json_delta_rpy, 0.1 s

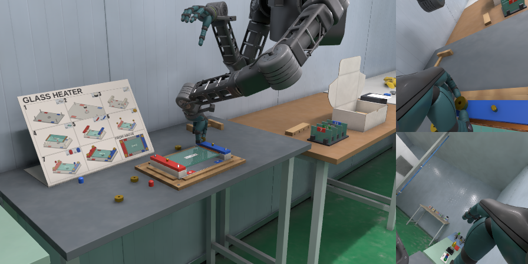R 419 41 449, 46 54 -70, 44 54 71, 96, tips 15 -12 123, 21 106 124, 4 106 125, -13 107 122. L 406 66 47, -1 2 -100, 48 88 1, 15, tips 18 -25 106, 17 -68 108, 7 -43 71, -10 -40 64. Base. Camera 746 1420 546, -22 -92 -31, -97 24 0

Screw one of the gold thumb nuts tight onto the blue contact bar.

{"left": {"position": {"x": 0.0, "y": 0.3, "z": -0.6}, "rotation": {"roll": -0.1, "pitch": 0.1, "yaw": 9.8}, "middle": {"middle_x": 0.0, "middle_y": 0.3, "middle_z": 1.6}}}
